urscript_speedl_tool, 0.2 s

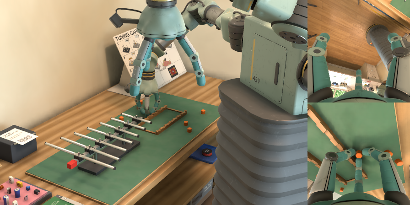R -18 878 1909, 0 100 0, 4 0 100, 21, tips 0 -19 146, 16 9 147, -16 9 147. L 17 371 975, 0 100 0, -38 0 92, 142, tips 0 82 147, 71 -41 147, -71 -41 147. Base. Camera 906, 0 40 92, 100 -1 0

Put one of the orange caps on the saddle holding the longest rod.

speedl(in_tool([0.000, 0.000, 0.000, 0.00, 0.00, 0.00]), a=5) # right
rq_move(231) # right
set_thumb([0.000, 0.009, 0.000]) # right
set_index([-0.009, -0.006, 0.000]) # right
set_middle([0.008, -0.006, -0.002]) # right
speedl(in_tool([0.000, 0.000, 0.000, 0.00, 0.00, 0.00]), a=5) # left
rq_move(0) # left
set_thumb([0.000, 0.000, 0.000]) # left
set_index([0.000, 0.000, 0.000]) # left
set_middle([0.000, 0.000, 0.000]) # left
set_base([0.000, 0.000, 0.00])
